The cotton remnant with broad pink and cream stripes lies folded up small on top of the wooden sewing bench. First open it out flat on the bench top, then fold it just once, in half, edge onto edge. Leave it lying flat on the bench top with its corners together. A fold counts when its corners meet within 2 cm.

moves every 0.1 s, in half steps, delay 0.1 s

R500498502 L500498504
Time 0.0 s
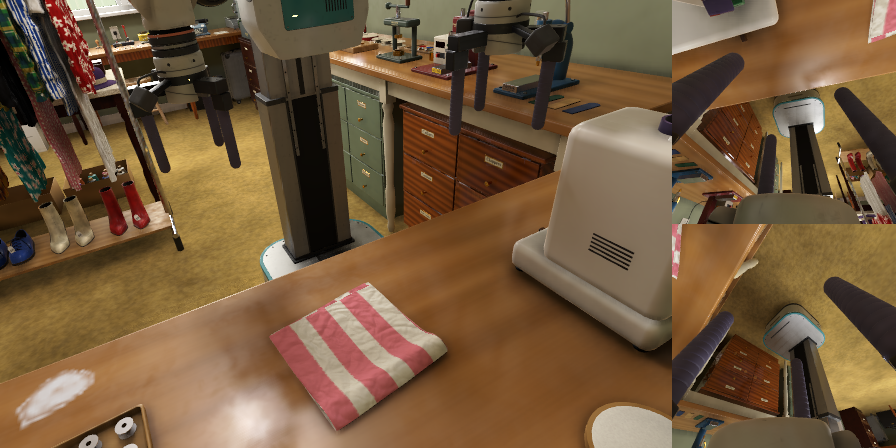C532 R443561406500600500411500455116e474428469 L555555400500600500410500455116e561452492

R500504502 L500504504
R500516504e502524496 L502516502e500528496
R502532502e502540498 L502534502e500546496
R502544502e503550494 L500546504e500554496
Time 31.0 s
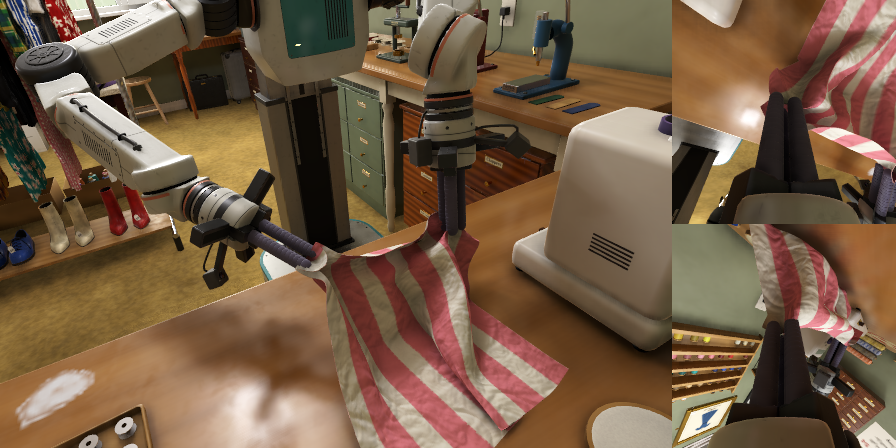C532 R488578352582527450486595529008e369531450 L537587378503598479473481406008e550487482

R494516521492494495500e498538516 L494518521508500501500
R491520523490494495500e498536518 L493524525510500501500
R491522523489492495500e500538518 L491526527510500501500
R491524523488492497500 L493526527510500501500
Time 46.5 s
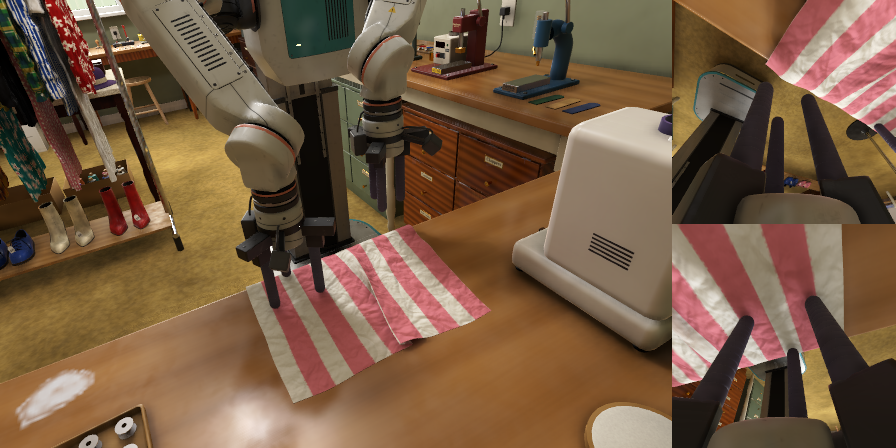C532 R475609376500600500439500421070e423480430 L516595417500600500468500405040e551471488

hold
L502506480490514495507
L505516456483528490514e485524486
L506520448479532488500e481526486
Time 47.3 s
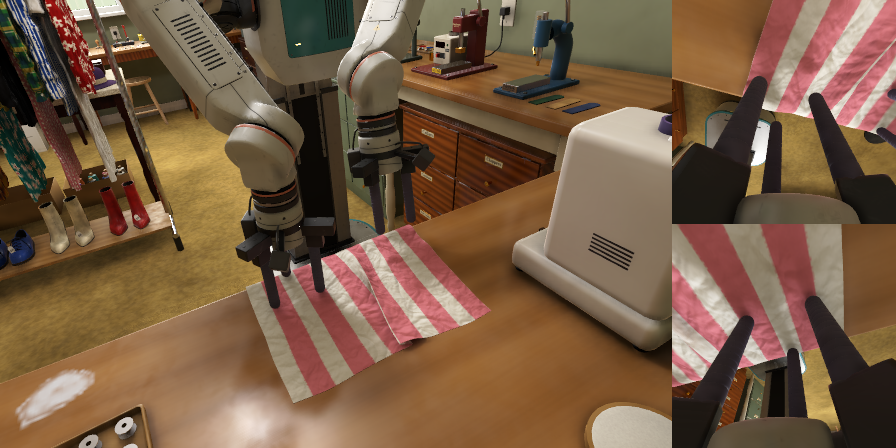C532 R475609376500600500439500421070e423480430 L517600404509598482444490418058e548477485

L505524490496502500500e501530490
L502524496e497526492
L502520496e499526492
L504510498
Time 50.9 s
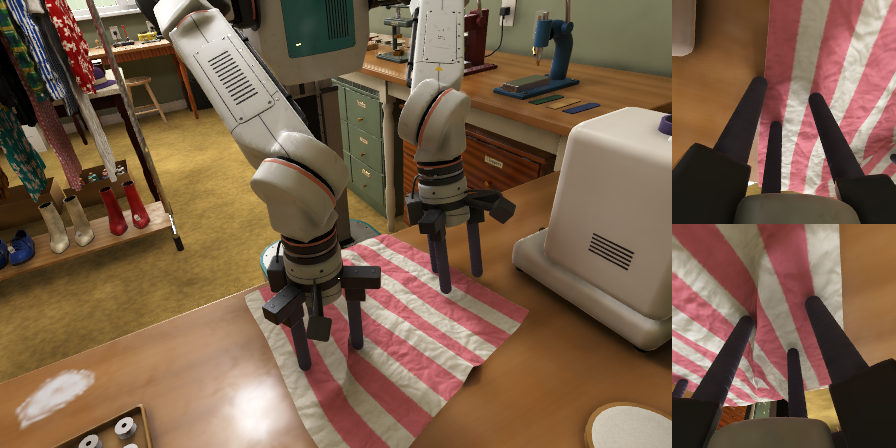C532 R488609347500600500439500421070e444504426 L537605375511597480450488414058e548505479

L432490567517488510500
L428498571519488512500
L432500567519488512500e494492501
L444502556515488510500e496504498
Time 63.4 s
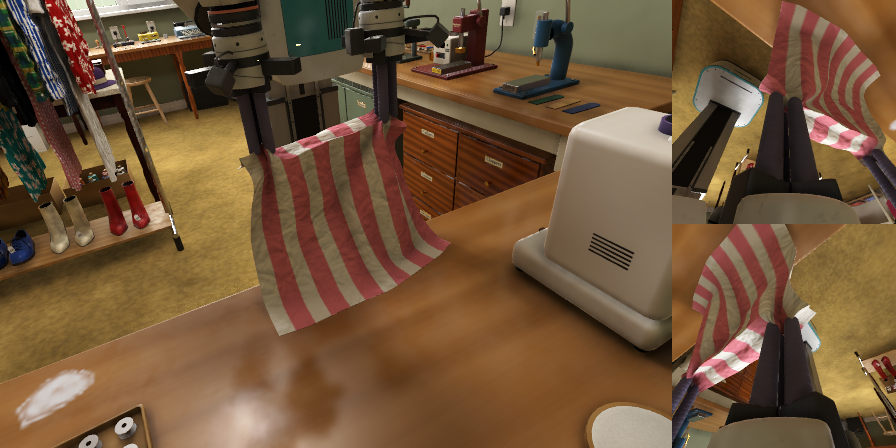C532 R469553395501600499422500437009e407445455 L517553419500600493474493404009e558451503

R482500540 L482502540e495486511
R487554523 L489554523e495512487
R498586504 L500584502500500500500e495532469
R518580468496500498500 L518580466494500499500e498542462
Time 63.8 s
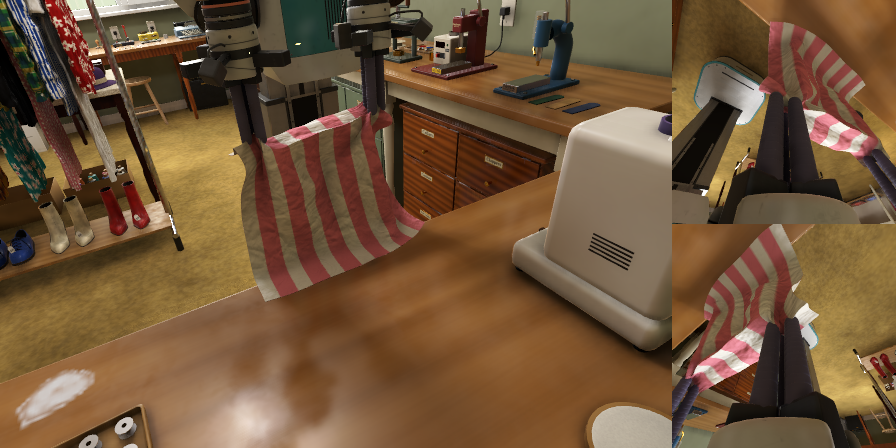C532 R465557402500600500422500437009e402442460 L513557426500600493474493404009e557446507

R535556433490500495500 L533556433486500498500e502544462
R545538418487500495500 L545540418484500498500e504546464
R548532413487500495500 L548534413482500498500e504550464
R546528410489500495500 L546528408480500498500e506554464
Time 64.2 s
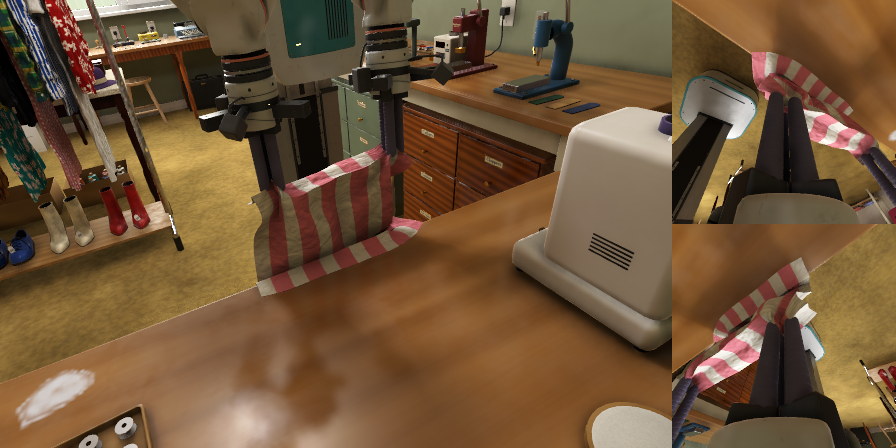C532 R473570387502600495422499438009e410450449 L521570411501599484474485405009e557455499

R546528408489500495500 L546526406480500498500
R548526407490500495500 L546526406480500498500
R548526409490500495500 L548524407480500498500
R548526409490500495500 L548524407480500498500e504572466
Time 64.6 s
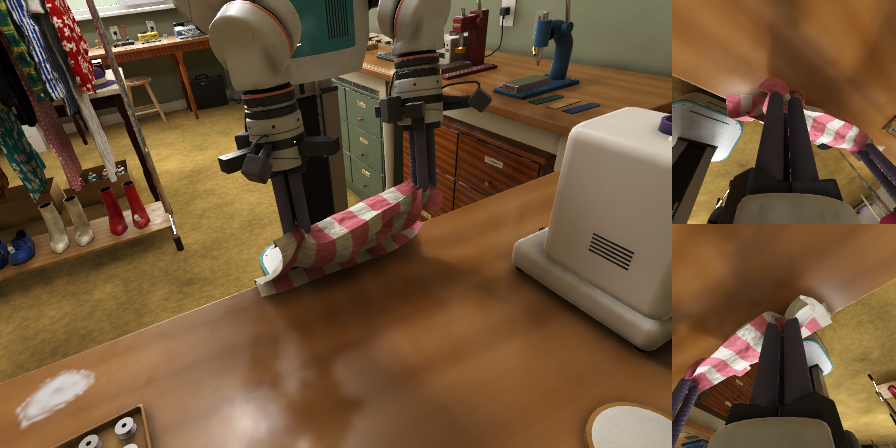C532 R483577367505599489422497438009e422461439 L531577390503596472474473407009e558467491

R546524410490500495500 L548524407480500498500e505580468
R546522414492500497500 L546522410480500498500e499582470
R543520418492500497500 L541520416482500498500e493586471
R535516433492500497500 L536514431484500498500e492578477
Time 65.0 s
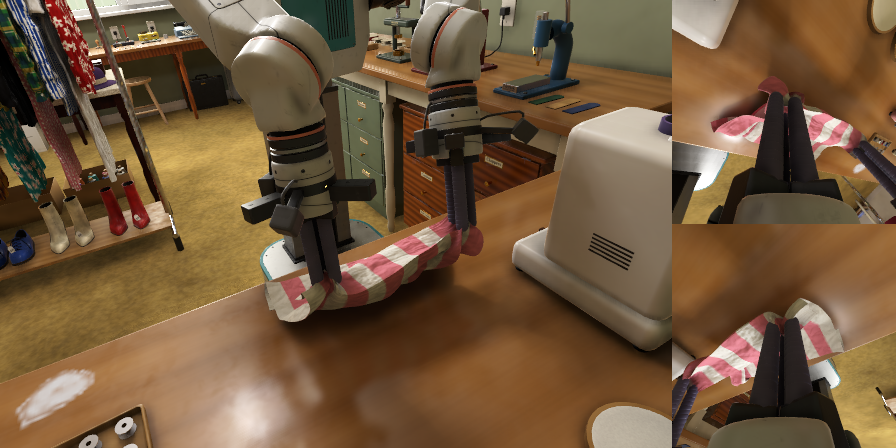C532 R493584347507599485422496438009e434476431 L541583370504591460473462411009e558482485

R526510450494500497500 L527510451486500496500e492564483
R515502475 L515502475e491540491
L505496494
hold
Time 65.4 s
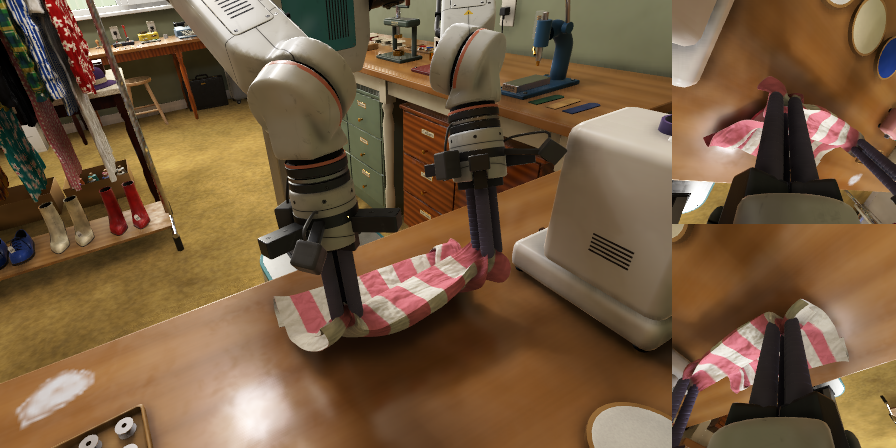C532 R497587338509598482422496438009e442488428 L545586360505589454472457414009e557493482

hold
R500498502
hold
hold
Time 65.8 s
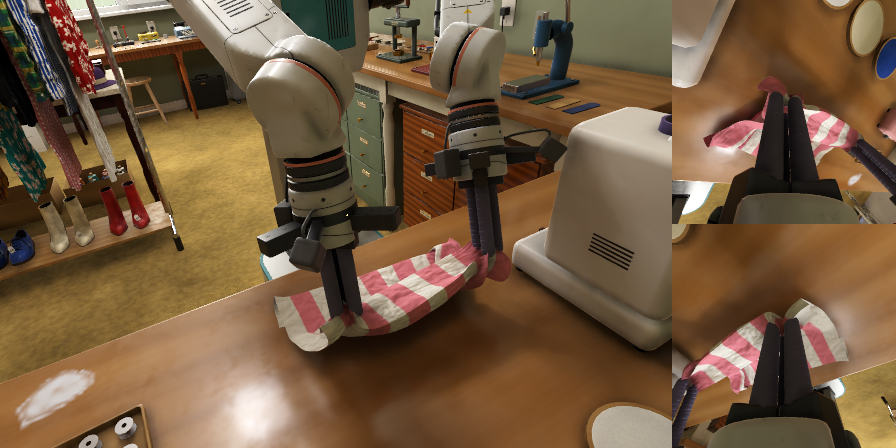C532 R497586338509598482422496438009e442488428 L545586360505588453472457414009e557493482

hold
R494466519500500500500 L494466519504500500500
R486436535504500500500 L486436535510500501500
R479414544506500503500 L481414546512500501500
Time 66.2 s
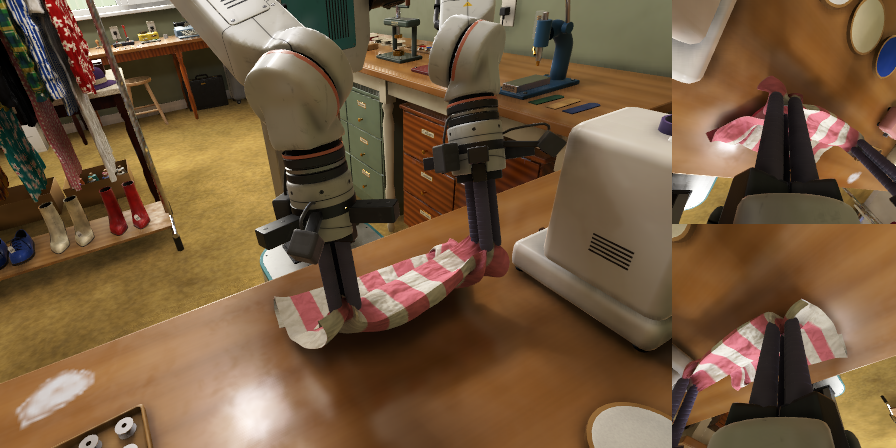C532 R496582340509598482421496438009e440485429 L545582362505589456473458413009e557491482

R479412548508500505500e474452515 L476414550514500504500
R479412546508500505500 L481414548516500504500
R479414546508500503500 L481416546516500502500e504466515
R479414548508500503500 L479414548516500502500
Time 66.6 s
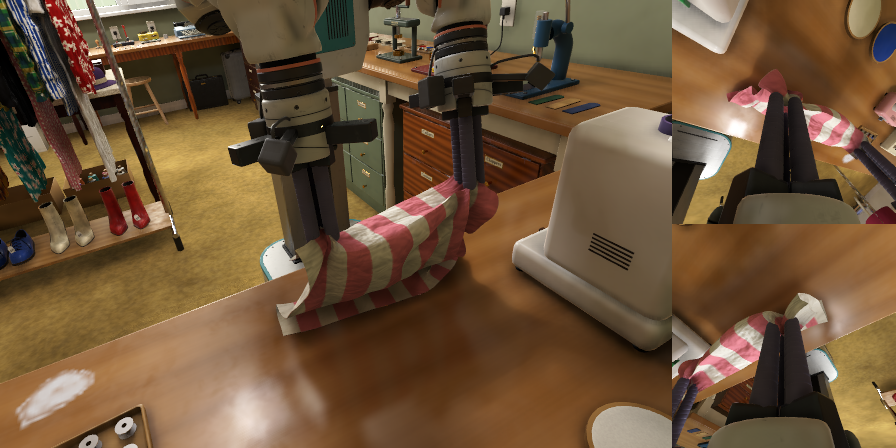C532 R492564350507599487422497438009e432470433 L540563372504593465473467410009e558476487

R478414550508500505500 L478414552516500502500
R476416556510500505500 L476416558518500502500
R471420559510500505500 L473422563518500502500
R469422561510500505500e473466527 L471422563518500504500e498470518
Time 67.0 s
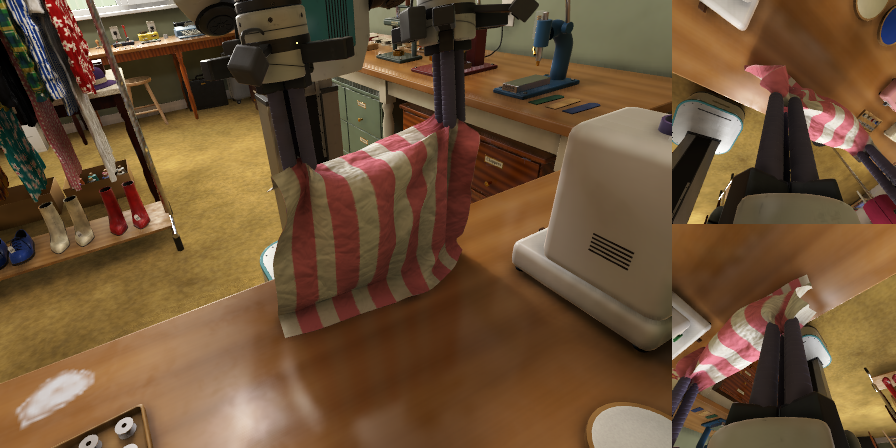C532 R485544362504600492422499438009e423455443 L534543385503597477473479406009e557463494

R471424563510500505500e473470527 L471424565516500504500e500470516
R469432567510500505500 L470432569516500502500e498468522
R466444573510500505500 L467444577514500502500
R461466582 L463466584510500501500
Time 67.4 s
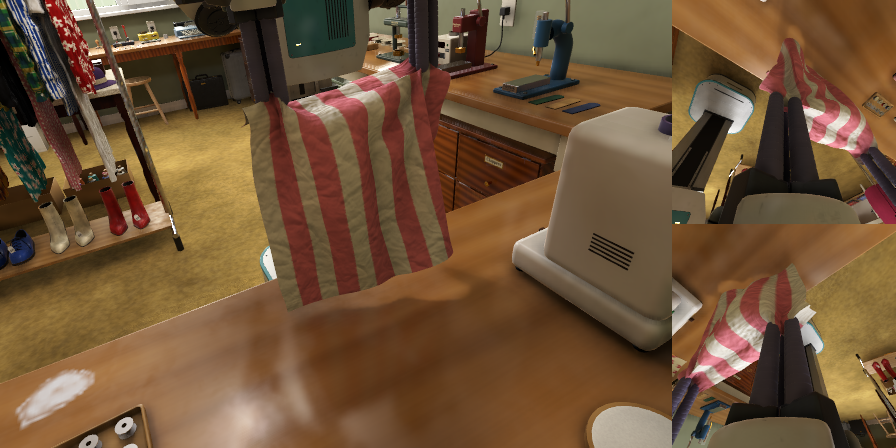C532 R479531374502600498422500438009e417449449 L528530397501599487474487404009e558456499

R456486588 L458486590508500501500
R456496590e437482543 L456498592e508464539
R456502588e437490541 L458502588504500500500e510468537
R461524580e446498532 L463522578e505476527
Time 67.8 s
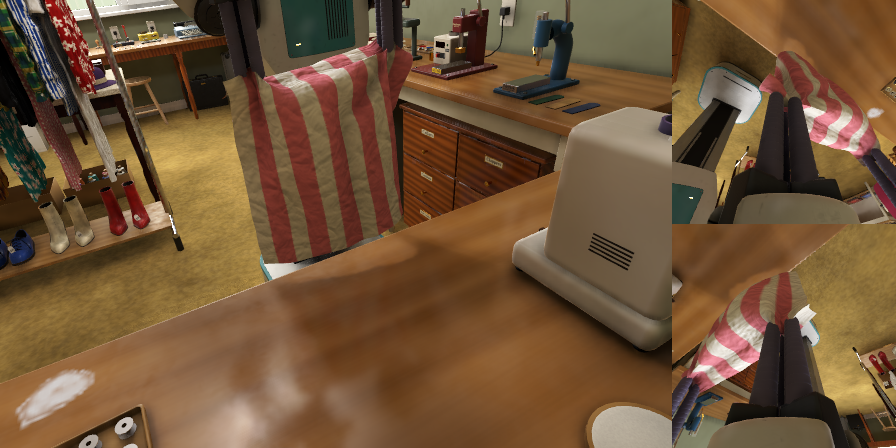C532 R470528393501600499422500438009e403442460 L518528416501600490474491404009e559445509

R469548567e458506518 L468548569504500502500
R479570548e474516497 L478572550
R489584529e488522481 L489586529
R497592510e504526466 L497592510
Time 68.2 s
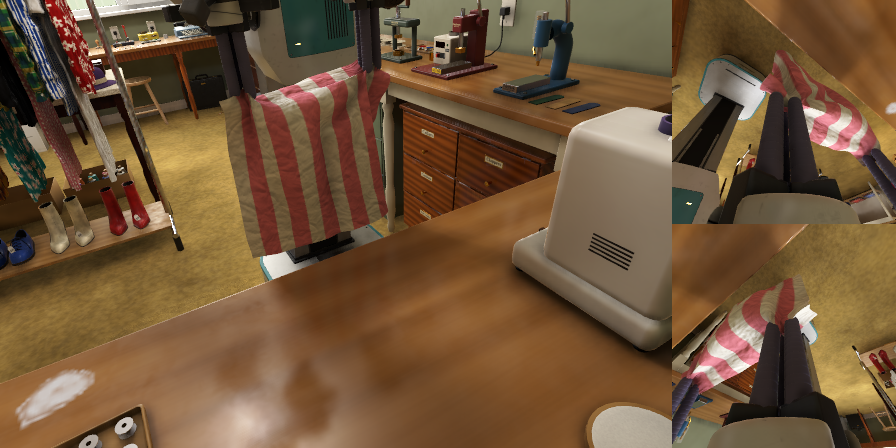C532 R464540405501600499422500438009e392443465 L512540429501600492474492404009e560441513

R502588498e514526461 L502588498
R505572494e516524464 L505572494
R504552496e513520471 L504552496
R502526502e508512483 L502526502
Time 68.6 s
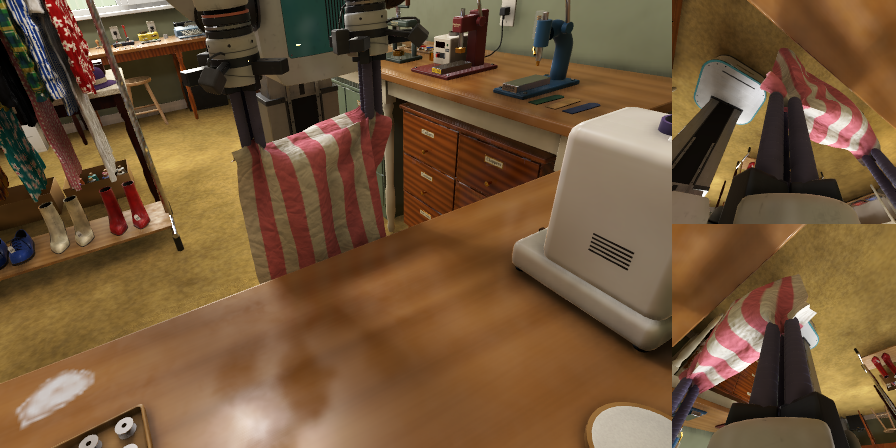C532 R464559404500600500422500438009e394448458 L512558428500600493474493404009e559447507

Re503506492
L502498504
L502498502
hold
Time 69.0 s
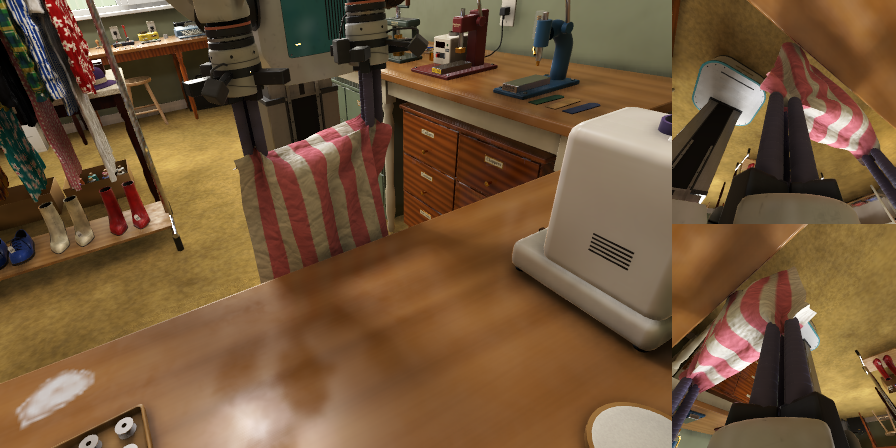C532 R464561405501600500422500438009e395449457 L512560428500600492474493404009e559448505

hold
hold
hold
hold
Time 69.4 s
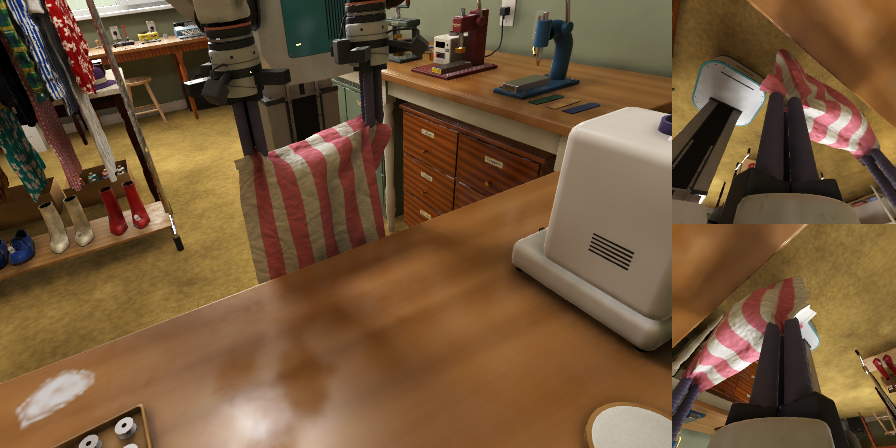C532 R464561404501600500422500438009e395449457 L512560428500600493474493404009e559448505

hold
hold
hold
hold
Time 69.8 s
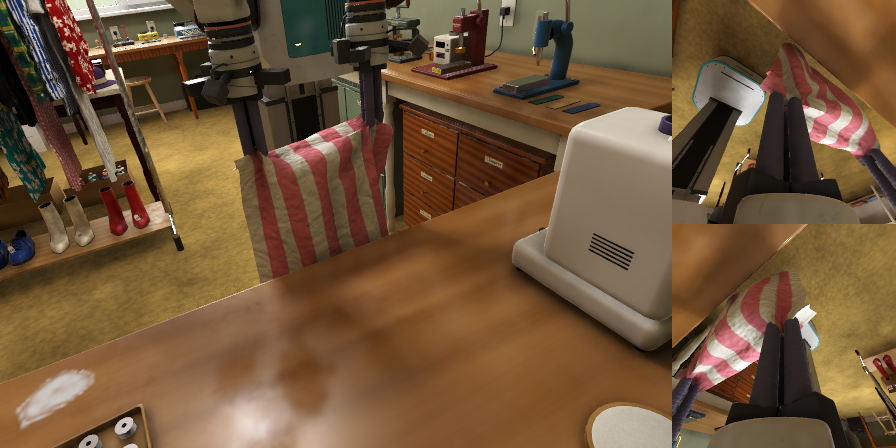C532 R464561404501600500422500438009e395449457 L512560428500600492474493404009e559448505

hold
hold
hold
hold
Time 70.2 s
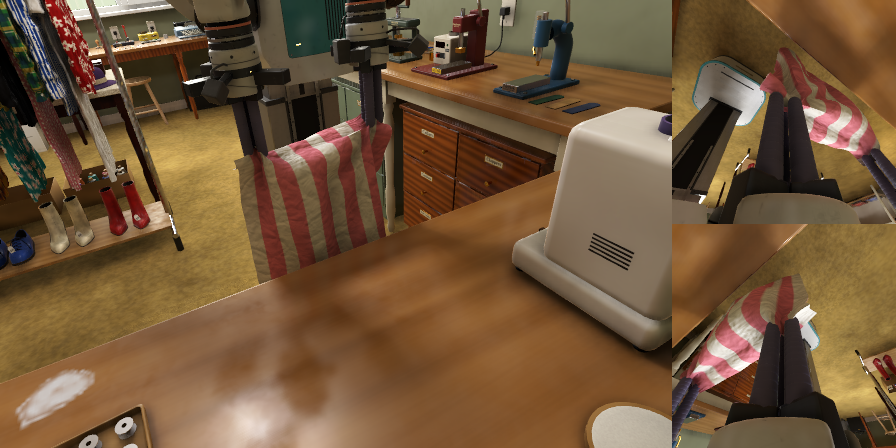C532 R464561404501600500422500438009e395449457 L512560428500600492474493404009e559448505

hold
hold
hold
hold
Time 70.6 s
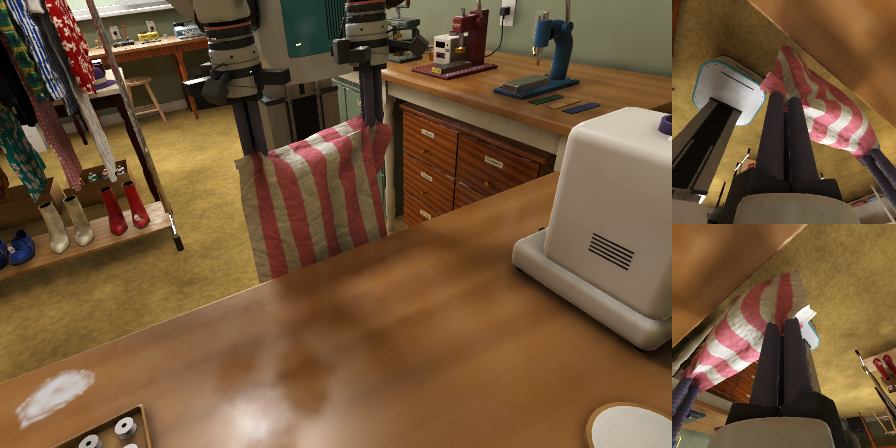C532 R464561404501600500422500438009e395449457 L512560428500600492474493404009e559448505

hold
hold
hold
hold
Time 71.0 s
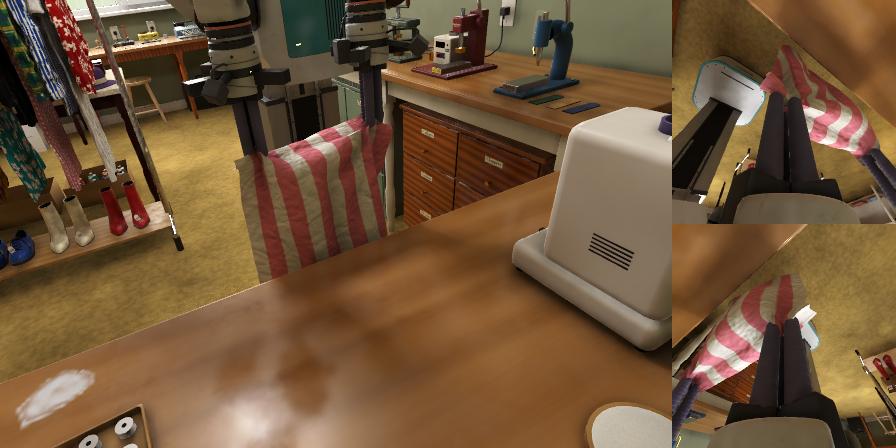C532 R464561404501600500422500438008e395449457 L512560428500600492474493404009e559448505

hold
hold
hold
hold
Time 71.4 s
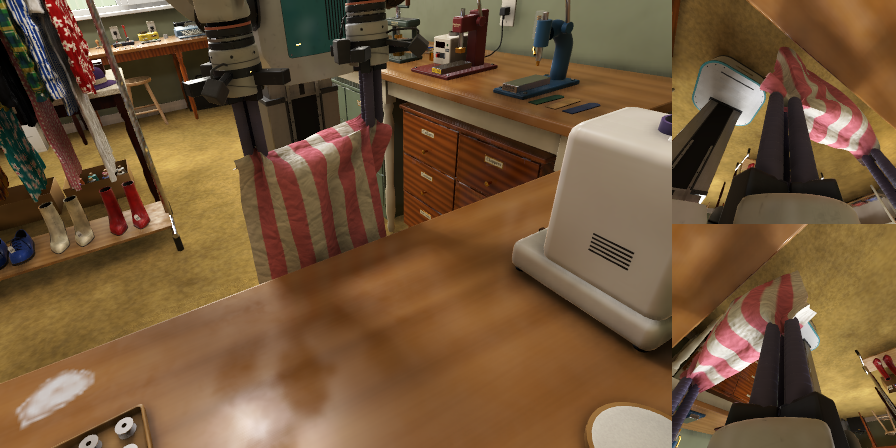C532 R464561404501600500422500438008e395449457 L512560428500600492474493404009e559448505

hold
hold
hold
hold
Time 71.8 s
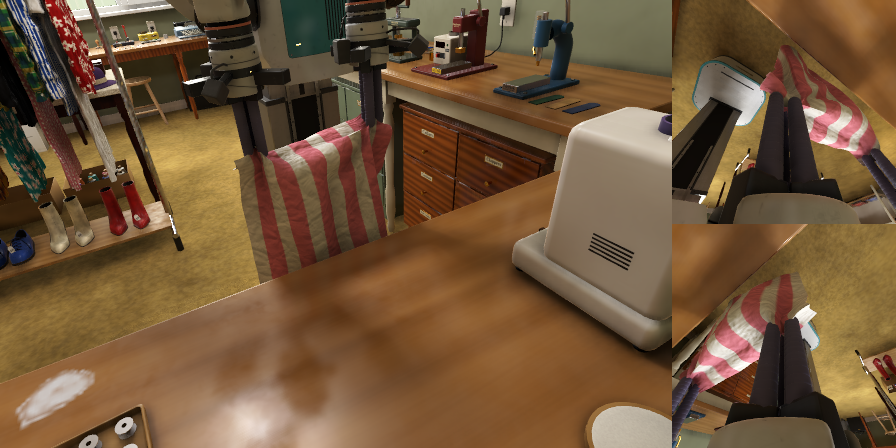C532 R464561404501600500422500438008e395449457 L512560428500600492474493404009e559448505

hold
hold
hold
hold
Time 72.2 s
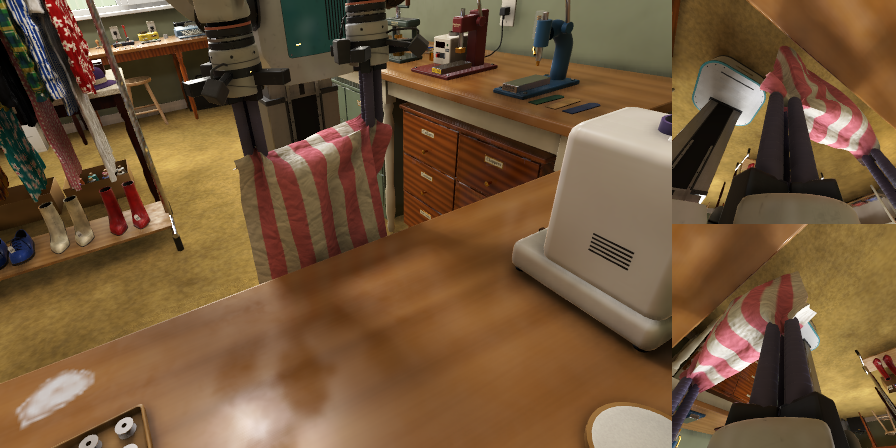C532 R464561404501600500422500438008e395449457 L512560428500600492474493404009e559448505

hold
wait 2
R505522487500498502500 L509524487498506498500
R513548471500496502500 L517550472498510498500
R516564462500496500500 L520564462498512498500
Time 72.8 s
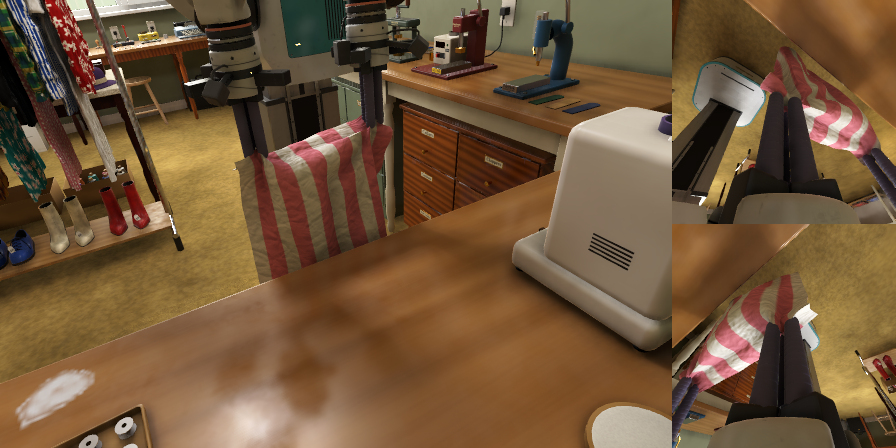C532 R464562403500600500422500437008e396450455 L513562427501600492472492404009e559449504

R517562458498496500500e531542451 L520562460496512498500
R519552454496496500500e531544455 L525554456492508499500
R524544448494498497500 L528544449488506499500
R528536443492498497500 L532538443488502497500e505548470
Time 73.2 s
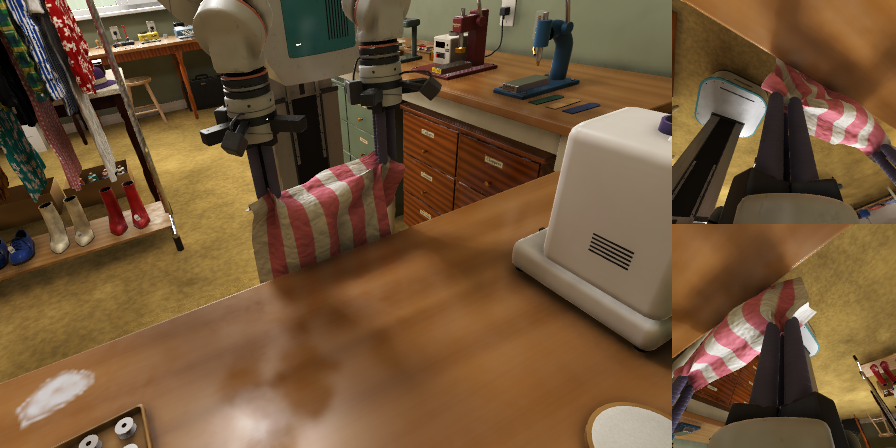C532 R469577392500600500424500435008e406460443 L518577416501599489464490407009e559462495

R531532437490498497500 L535532437486500496500
R533528433490500495500 L537526434486500498500
R534520431490500495500e537542470 L538520432484500498500
R534510429490500497500e537542472 L536510429484500498500
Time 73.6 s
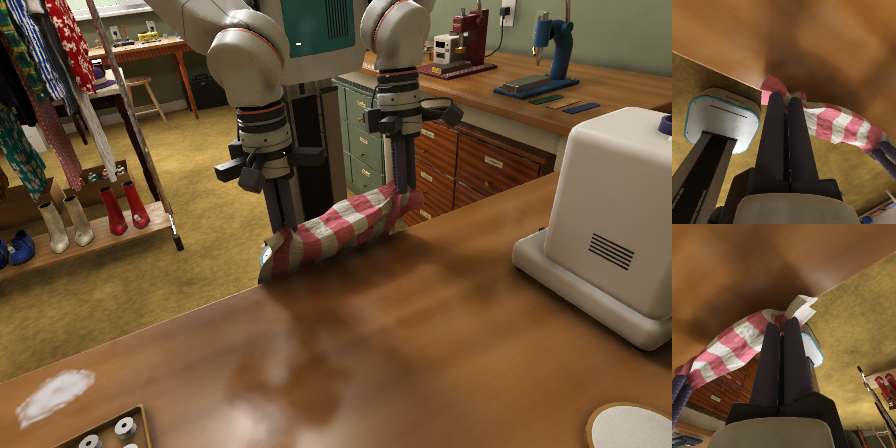C532 R476584380502600496424499435008e413465438 L524584403502598481463483409009e559468491

R534504429490500497500e541540474 L536504429482500498500
R536502429490500497500e543540476 L538500428482500498500
R536500429490500497500 L538498428484500498500
R536496427490500497500 L538494428484500498500
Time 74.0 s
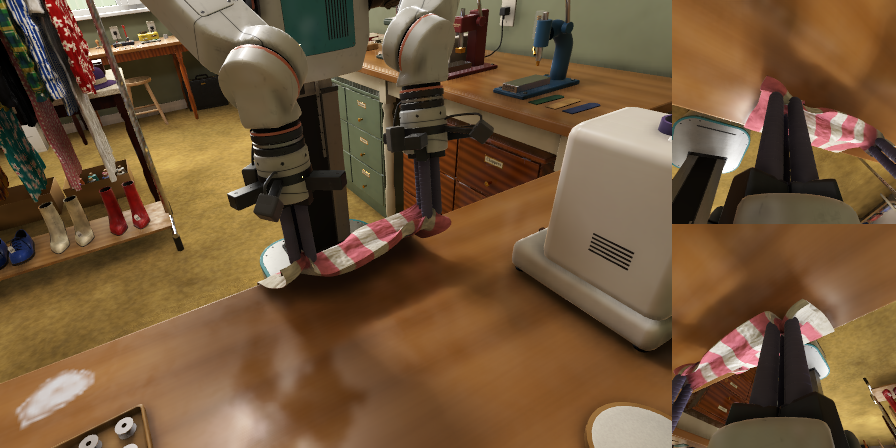C532 R483587364505599490424497435008e421473432 L532587387503595470463473411009e560477487

R536492427490500495500 L538492428484500498500
R538490430492500495500 L538490428484500498500e500560482
R536490431492500497500 L536488429484500496500e496564481
R531490439492500497500 L533488439486500496500
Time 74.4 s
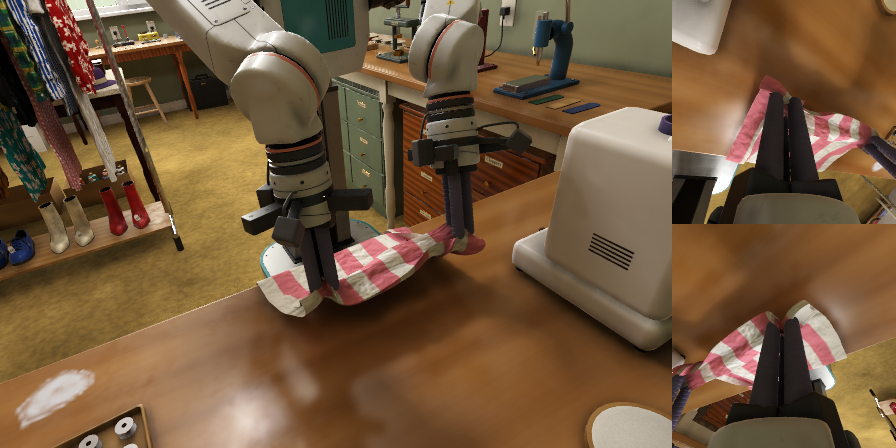C532 R491586348508599485424496435008e431482429 L540586371504592460462465414009e560487484

R525490452492500497500 L526488450488500499500
R515492475 L515490473
hold
R500494502
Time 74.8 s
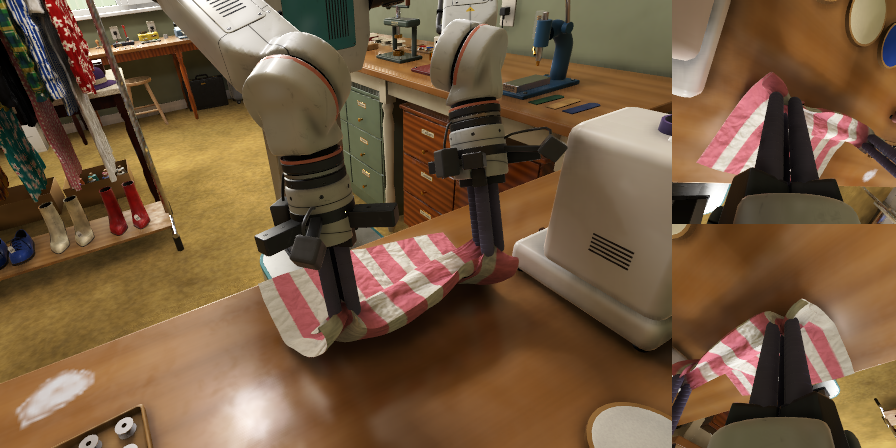C532 R497585338509598482424495435008e438489427 L545585360505589454462460417009e558495482

hold
L502498502
hold
hold
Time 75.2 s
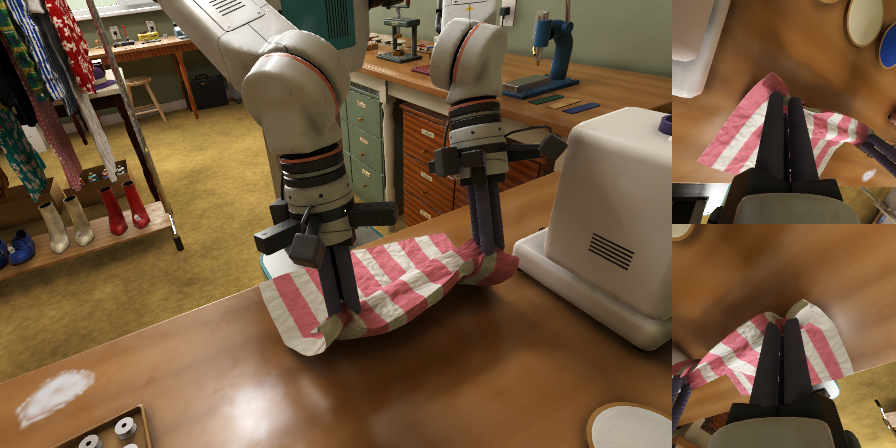C532 R497585337509598481424495435008e438489427 L545584360505588454462459417009e558495482

hold
hold
R509498489 L502500504
R519500474 L502506502
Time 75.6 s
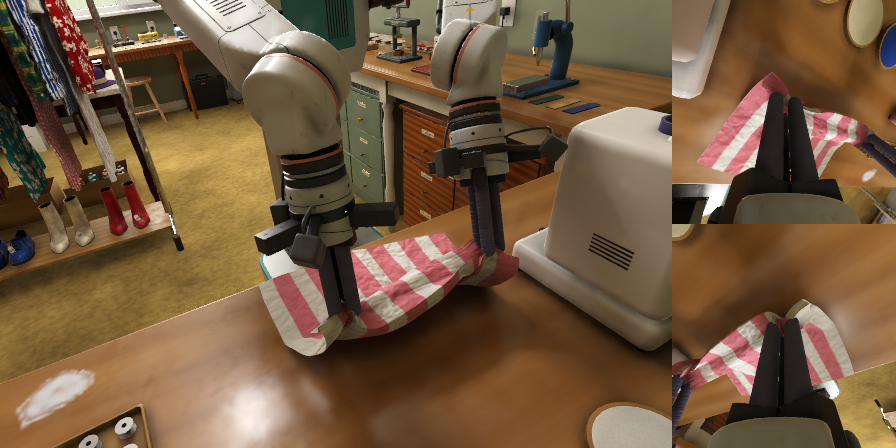C532 R497585336509598481424495435008e440490427 L545585360505588454462459417009e558495482

R523502470 L504508500
R521500474 L502506500
R511496487 L500502502
hold
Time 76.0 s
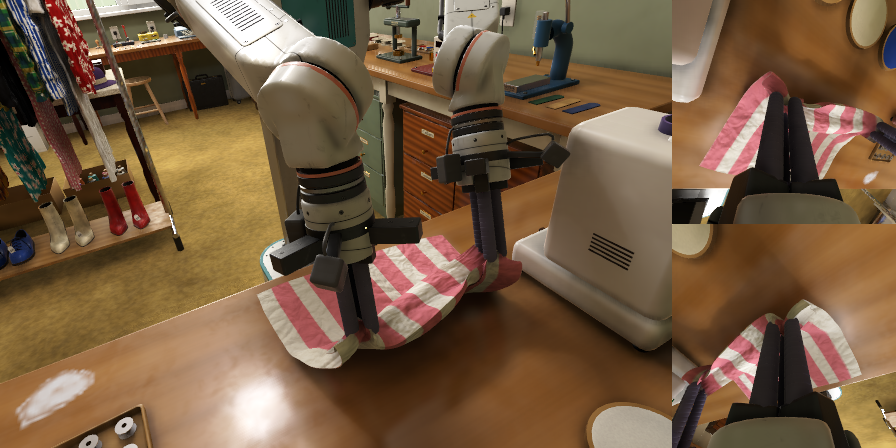C532 R501586330509598482424495435008e448499427 L546587359505589454462459417009e558497481

hold
hold
hold
hold
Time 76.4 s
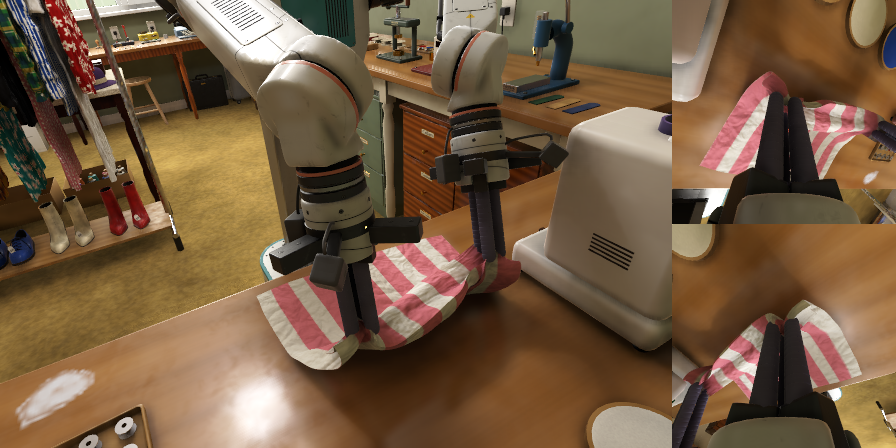C532 R501585330509598481424495435008e449500427 L546587359505588454462459417009e557497481

R501498506
R499498508 L501496506
hold
hold
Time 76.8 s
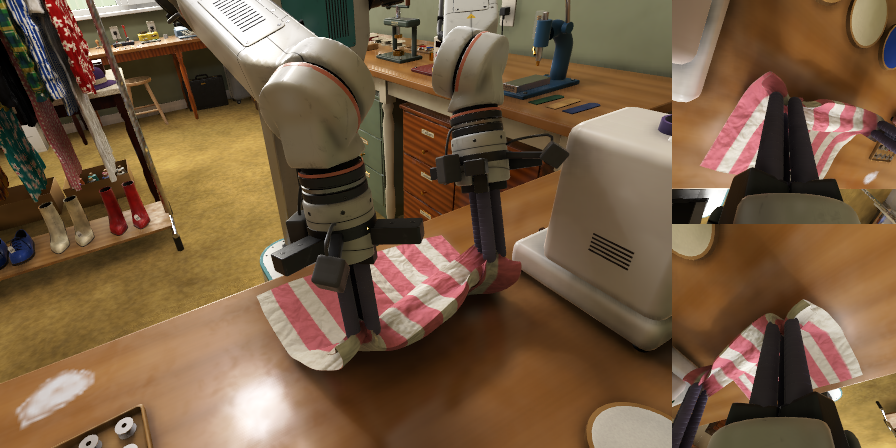C532 R501586330509598481424495435008e449499427 L546587359505588454462459417009e557497481

hold
hold
R494496515502502502500 L500512500502500500500
R487496531504504502500 L498524500508500501500
R477496548508508503500 L487522523514502502500
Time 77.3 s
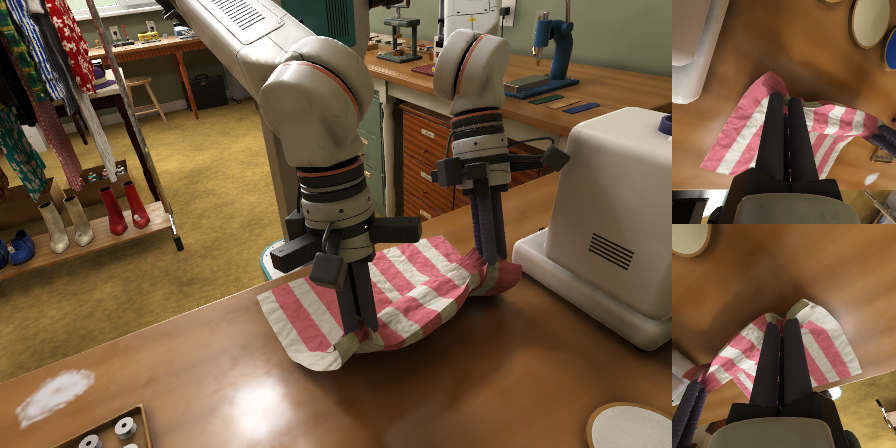C532 R501586332508598482424495436008e448498427 L546589359505589455462460417009e557499481

R467496565510512501500e452462499 L476506550518504500500
R464500575510508503500 L471496561520504500500
R464506575510504503500 L469498565522502502500
R466514571511502505500 L471502563524500503500
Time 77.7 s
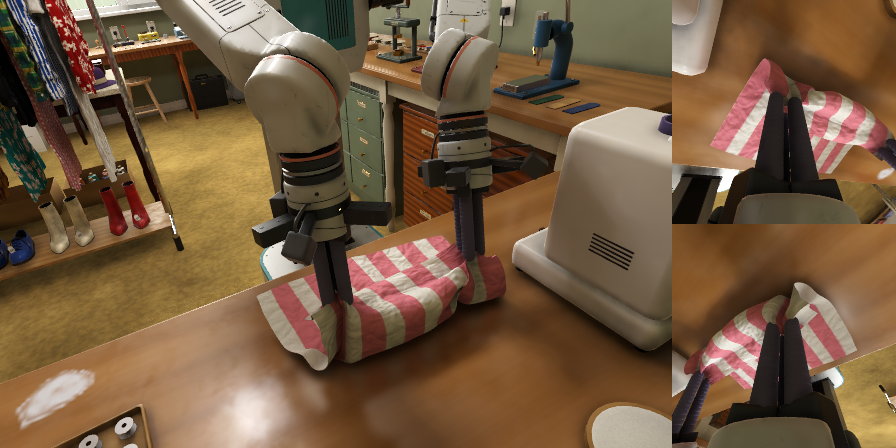C532 R494586346506599488420497440008e437487427 L540591368504595468460472413009e556499481

R466520569510500505500 L473506559524500503500
R467528565510500505500 L472514557522500502500e494516495
R469534563508500503500 L472522555520500502500
R469540559508500503500e478508498 L476532552520500502500
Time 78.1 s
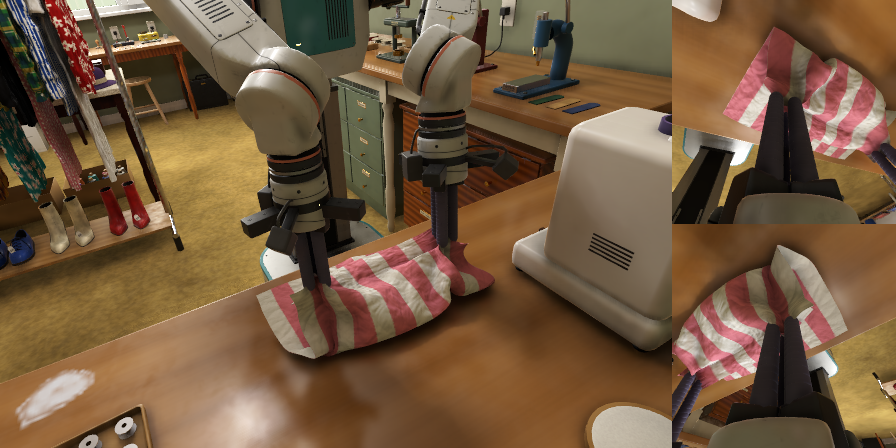C532 R486592360503600494420499441008e429480429 L534593380502599484460486409009e556496481

R474542554508500505500e482516496 L479538546520500502500
R480542540508500505500e497520494 L484538536516500502500
R489536525 L489536525512500501500
R497530510502500500500 L497530510508500503500
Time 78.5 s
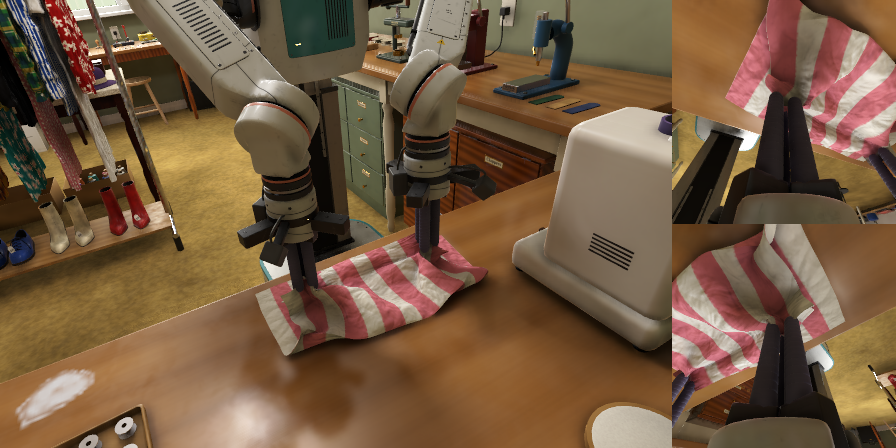C532 R481602369500600499419500441008e425481429 L530602389501600497460497408009e554501480

R502526500 L502526500
R505518490500500500500 L507520493502500500500
R505514489 L505514490
R503508492 L505508494
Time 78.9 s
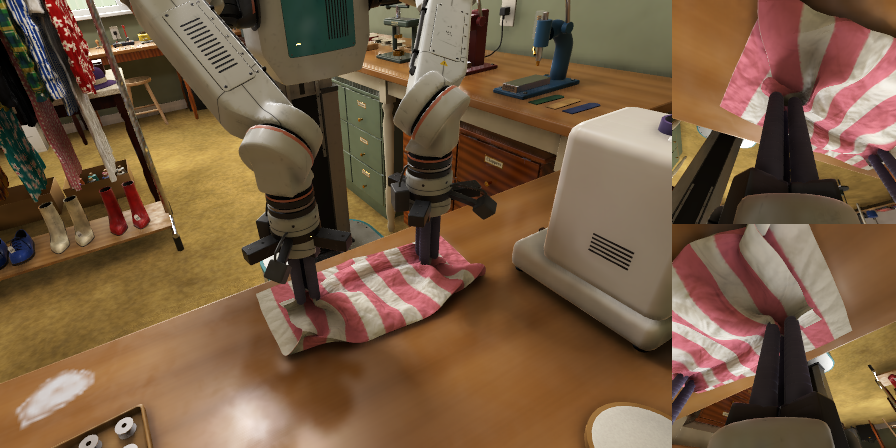C532 R481608368500600500420500441008e427486427 L530608387500600501461500408009e549512479

hold
hold
hold
hold
hold
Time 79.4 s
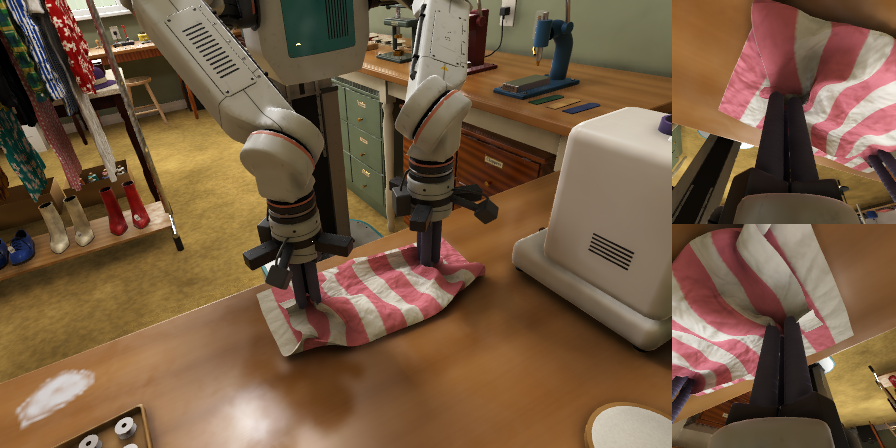C532 R481608368500600500420500441008e427486427 L530608387500600500460500408009e548512479

hold
R500496500
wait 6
R500498502 L502500504
R500500502 L502502504
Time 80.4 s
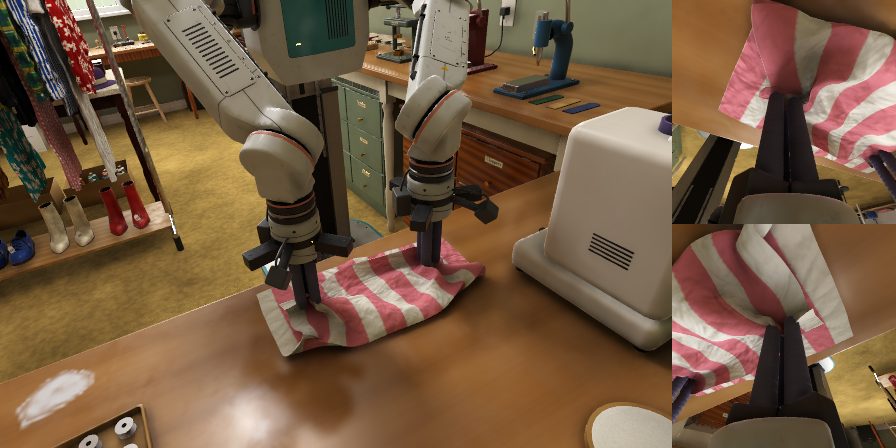C532 R481608367500600500420500441008e427487427 L530608387500600500461500408009e548512479

R500504502 L501502506
R502504502 L501502506
R500504504500500500512 L503502508498500500510
R493504509 L504502515
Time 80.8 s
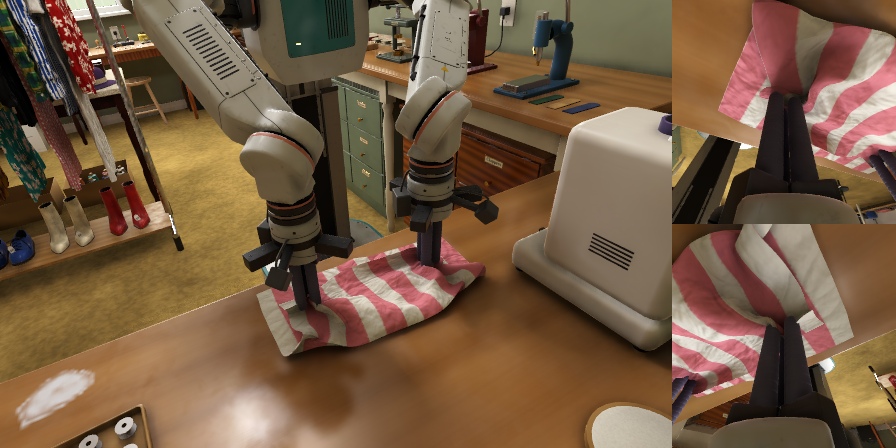C532 R481609367500600500420500441008e428487427 L530609387500600500461500408009e548513479

R488504515500500500524 L508502521500500500519
R486504519 L510502523
R486504519500500502511 L510502521502500500509
R486504519 L508502523
